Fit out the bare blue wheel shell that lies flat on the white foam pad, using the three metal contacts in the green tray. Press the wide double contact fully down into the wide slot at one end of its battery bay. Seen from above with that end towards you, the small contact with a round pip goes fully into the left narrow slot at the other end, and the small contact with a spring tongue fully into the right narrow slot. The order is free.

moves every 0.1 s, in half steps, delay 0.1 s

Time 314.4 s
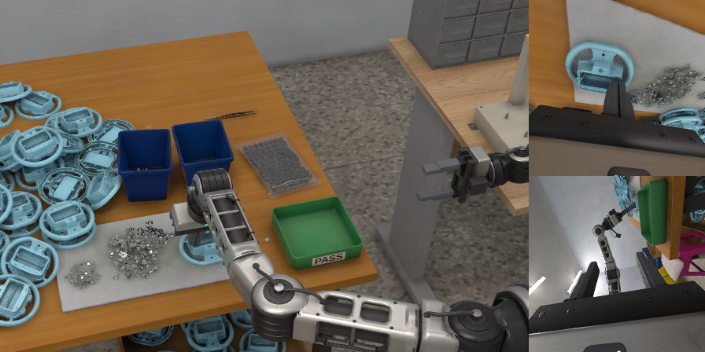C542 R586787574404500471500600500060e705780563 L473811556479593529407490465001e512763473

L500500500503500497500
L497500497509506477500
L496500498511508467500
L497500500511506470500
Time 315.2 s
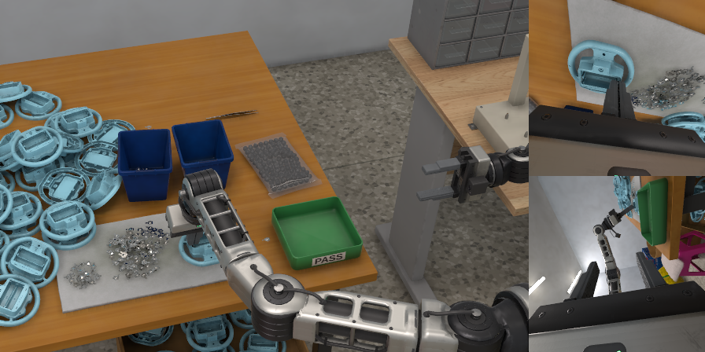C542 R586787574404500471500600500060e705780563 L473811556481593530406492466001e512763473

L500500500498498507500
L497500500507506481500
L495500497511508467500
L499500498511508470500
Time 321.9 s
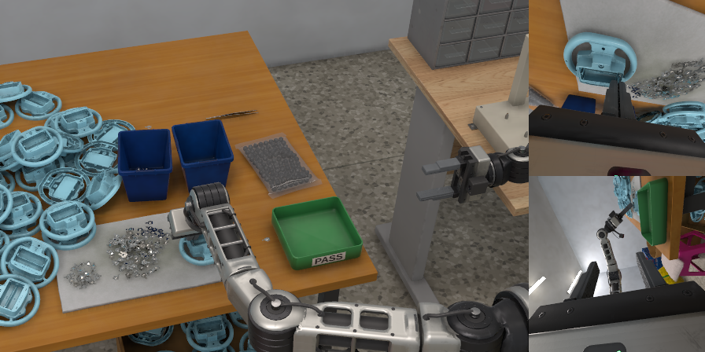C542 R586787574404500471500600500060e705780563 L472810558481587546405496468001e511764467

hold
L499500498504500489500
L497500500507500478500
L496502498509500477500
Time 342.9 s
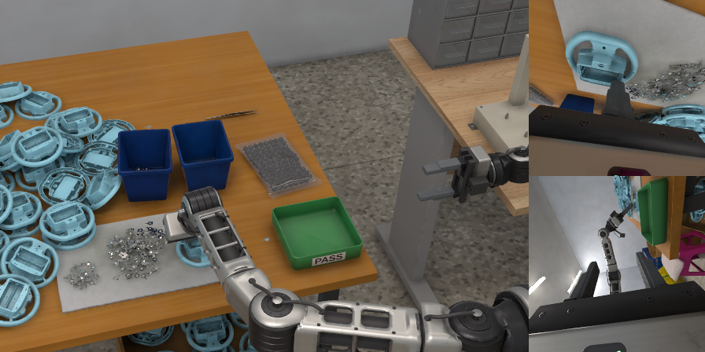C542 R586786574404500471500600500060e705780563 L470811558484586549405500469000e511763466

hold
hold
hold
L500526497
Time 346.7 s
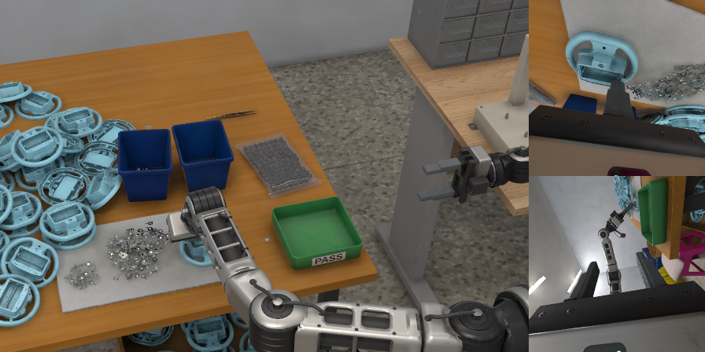C542 R586786574404500471500600500060e705780563 L472811558484586549405500469000e511764466

L491524492
L491524492
hold
hold
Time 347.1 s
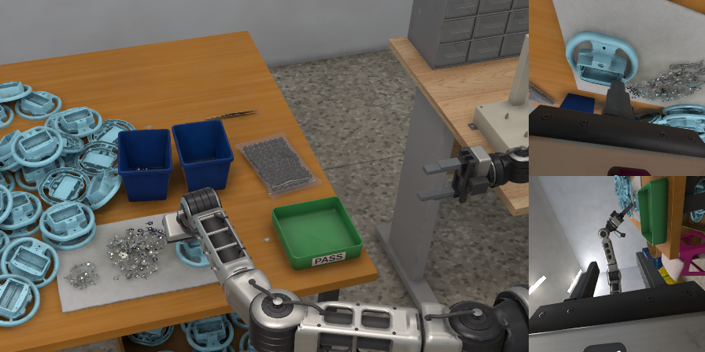C542 R586786574404500471500600500060e705780563 L470811558484586549405500469000e511764466

hold
L493524495
L496524498
L498524501
L500524503
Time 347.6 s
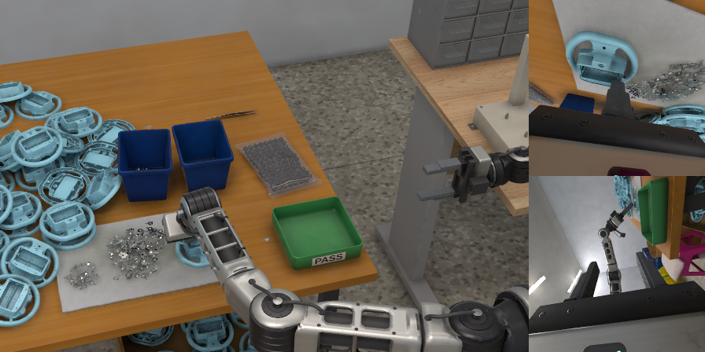C542 R586786574404500471500600500060e705780563 L470811558484586549405500469000e511764467

hold
hold
L500524500
L503524497
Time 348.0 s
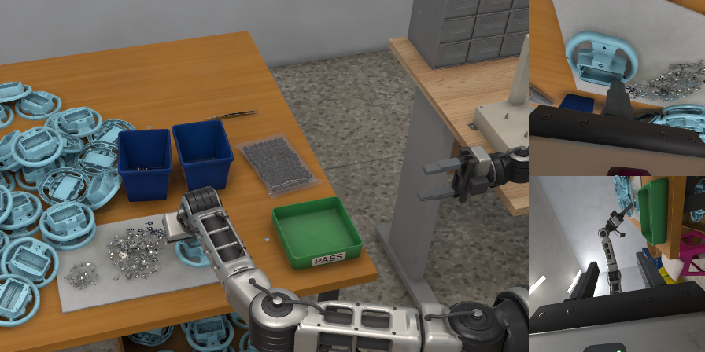C542 R586786574404500471500600500060e705780563 L470811558484586549405500469000e511764467

L503524492
L505524490
L504524489
L503524492495500497500
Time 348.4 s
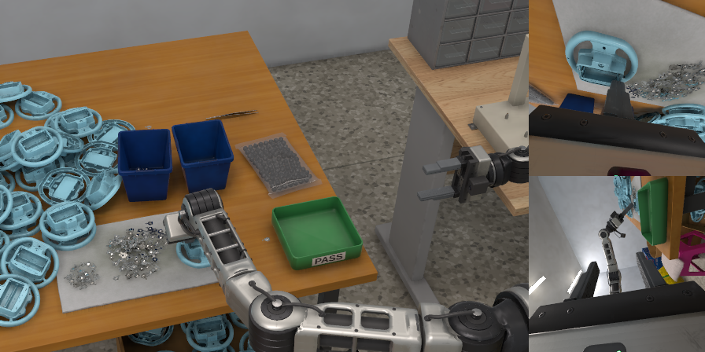C542 R586786574404500471500600500060e705780563 L470811557483585550405499469000e511764466

hold
hold
hold
hold
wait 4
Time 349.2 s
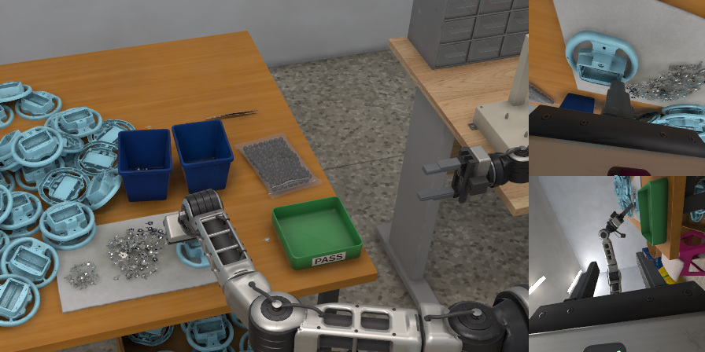C542 R586786574404500471500600500060e705780563 L471811557483585550405500469000e511764465

hold
hold
hold
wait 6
L500518494
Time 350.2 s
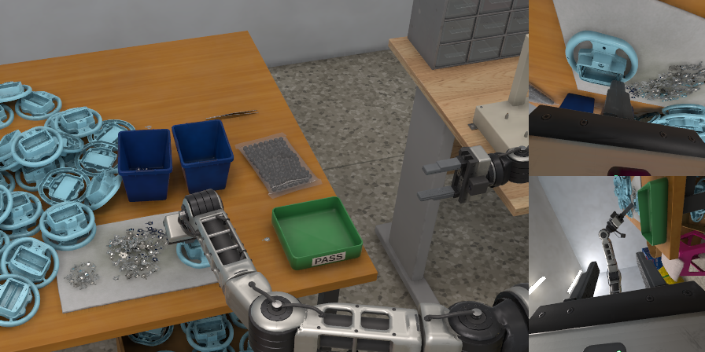C542 R586786574404500471500600500060e705780563 L471811557483585550405500469000e511764465

L500512497
L499508498
L500502500
L498496501
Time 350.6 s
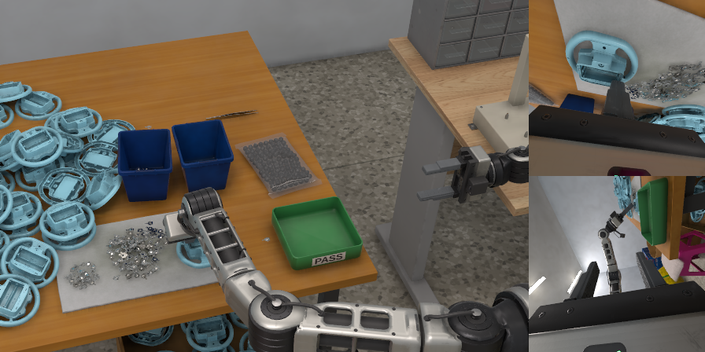C542 R586787574404500471500600500060e705780563 L471811557484586548405500469000e511764466

L498492501499500498515
L501488502500500500500
L504490502500500500518
L504492502
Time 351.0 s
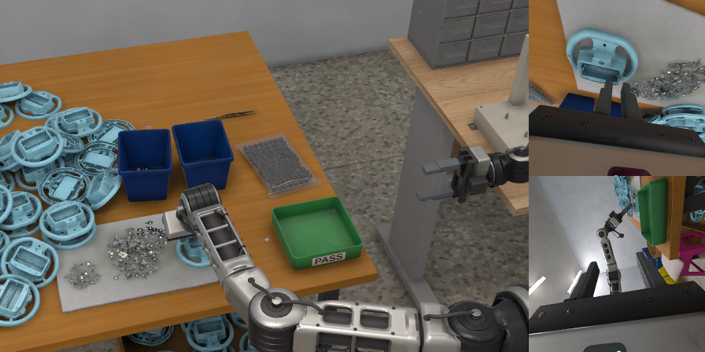C542 R586786574404500471500600500060e705780563 L471810557484587548405500469015e511763467

L504494502
L504496502
hold
hold
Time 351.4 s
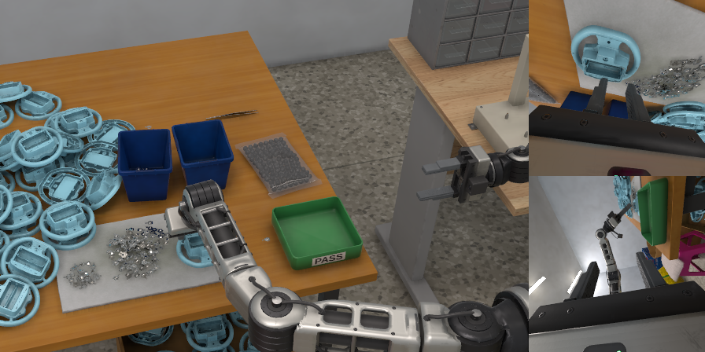C542 R586786574404500471500600500060e705780563 L471808558484587547405500469031e511763467

hold
hold
hold
L499504498500500500485
L496506498500500500470
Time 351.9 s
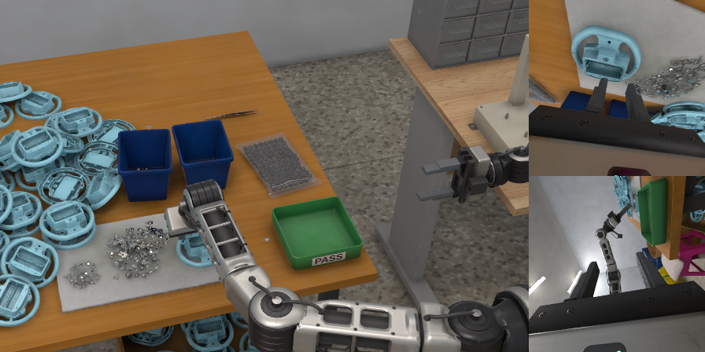C542 R586787574404500471500600500060e705780563 L471808558485587547405500469025e511763467

L495508497
L496508498
L497508497
L500508500
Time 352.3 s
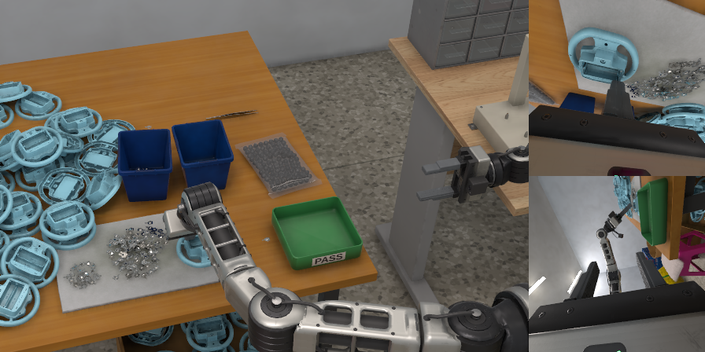C542 R586787574404500471500600500060e705780563 L471810557485587547405500469000e511763467

L500514500
L500522500
L500528497
L500534497
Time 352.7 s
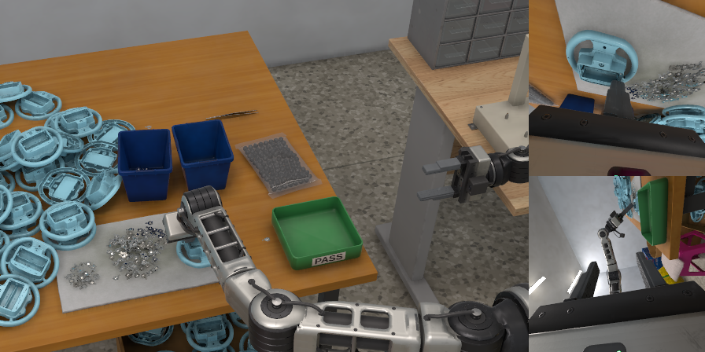C542 R586786574404500471500600500060e705780563 L471811557484586548405500469000e511764466

L500542494
L500550494
L502560493
L502568493
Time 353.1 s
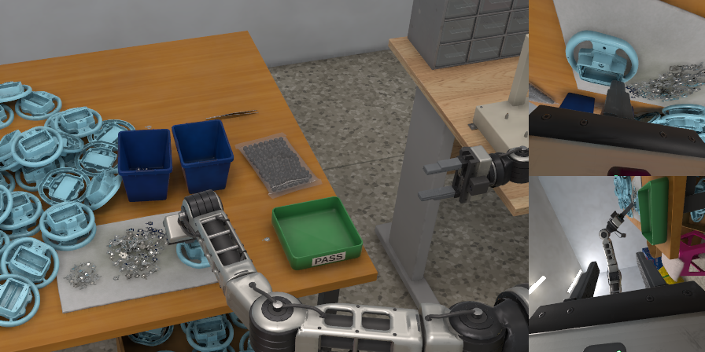C542 R586786574404500471500600500060e705780563 L471811557483585551405500469000e511765465

hold
L502570493
hold
L502570493486502496500
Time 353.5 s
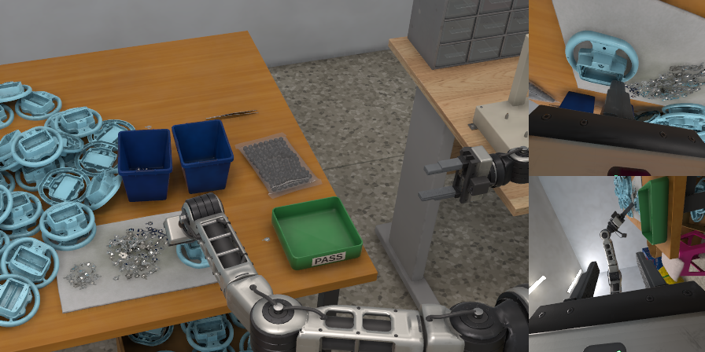C542 R587786574404500471499600500060e705780563 L471811557482583552405500468000e511765464

hold
hold
hold
hold
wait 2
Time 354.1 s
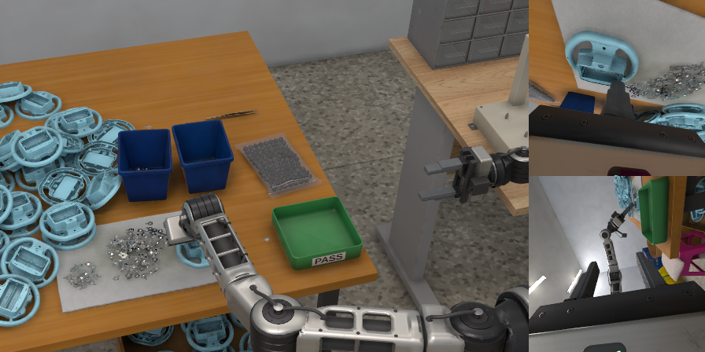C542 R587786574404500471499600500060e705780563 L471811557482583552405500469000e511765464

hold
hold
hold
hold
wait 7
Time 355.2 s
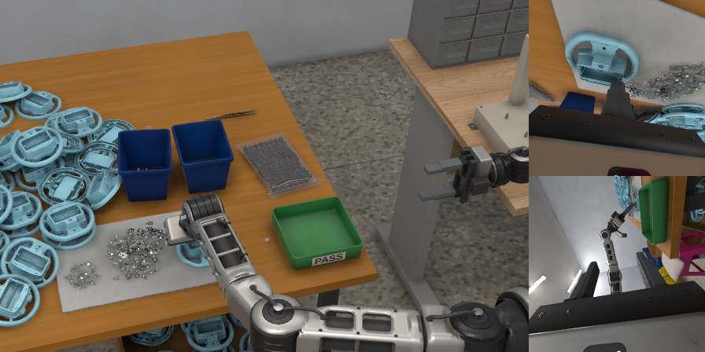C542 R587786574404500471499600500060e705780563 L471811557482583552405500469000e511765464

hold
hold
hold
hold
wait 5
